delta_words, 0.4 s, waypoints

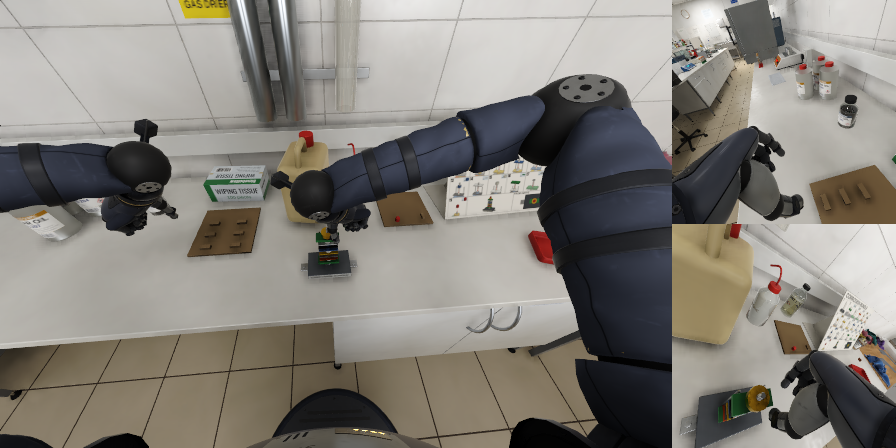R 13 410 357, -1 100 0, 58 0 81, 19, tips 15 22 124, 15 69 124, 6 44 74, -10 40 66, -21 39 59. L -413 355 357, -9 92 39, 98 1 20, 39, tips 15 -9 124, 15 -84 125, 7 -44 74, -10 -40 66, -21 -39 60. Base. Camera 561, -1 73 68, 100 1 0

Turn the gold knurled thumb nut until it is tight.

R left 32 down 1 away 17 tipright 1 open 1t500500500i500502501m500500500r500499500l500500500 L left 10 down 5 tipaway 0 close 1t499500500i500500501m500500500r500500501l500500500 B500500501
